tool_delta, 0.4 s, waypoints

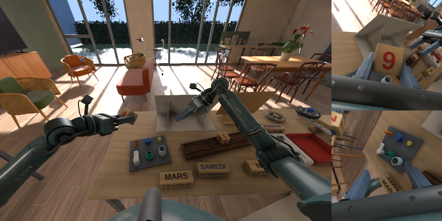R 71 342 391, -70 70 -11, 42 53 74, 73. L -159 306 353, 64 35 69, 77 -29 -57, 47. Base. Camera 584, 0 61 79, 100 0 0

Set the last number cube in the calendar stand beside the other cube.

R600395550517508554500 L500500500500500500490 B500500500
